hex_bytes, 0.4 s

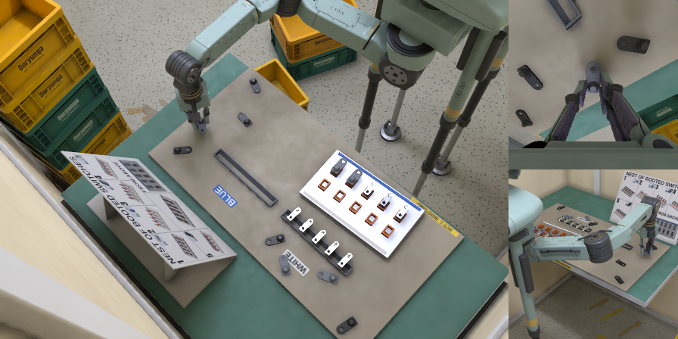R -262 1318 808, 0 100 0, -98 0 -18, 22. Base. Camera 1376, -7 90 44, 100 8 0

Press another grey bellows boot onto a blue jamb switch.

9506466A680D7FC4C7E59800800800
